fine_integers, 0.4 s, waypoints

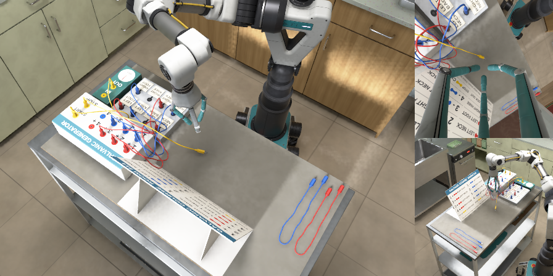R 533 -268 210, -12 11 -99, 0 99 12, 22, tips 0 -17 200, 15 9 200, -16 9 199. Base. Camera 1186 -84 1157, -54 -12 -84, -23 97 1
53252,-26770,20974,110,-30156,-1744,2233,0,-1736,19976,1506,871,19972,-1555,895,19924,0,0,0

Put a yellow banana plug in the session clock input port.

53514,-24221,5251,-2257,-29129,-2162,2240,0,-1732,19979,1530,896,19954,-1541,888,19951,17,3,2
